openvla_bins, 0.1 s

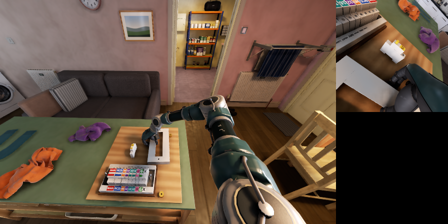R -121 223 777, 16 77 62, -99 14 8, 39, tips 14 4 124, 22 58 125, 5 58 123, -10 40 66, -22 39 59. Base. Camera 1492, 0 -78 -63

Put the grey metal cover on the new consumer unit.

128 128 128 128 128 128 64 128 131 128 128 128 128 128 128 128 128 128 128 128 128 128 128 128 128
